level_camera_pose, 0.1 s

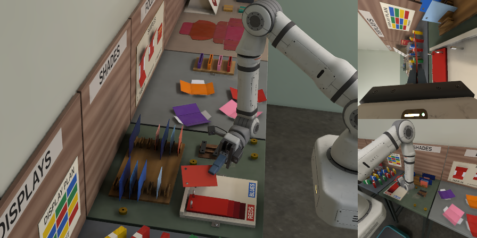R 152 955 1307, -52 27 -81, -3 94 33, 2. Base. Camera 1067, 3 51 86, 100 -5 0
R538739577448527419497594533002 B500500500

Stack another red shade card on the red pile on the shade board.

R541741572442525422509597524000
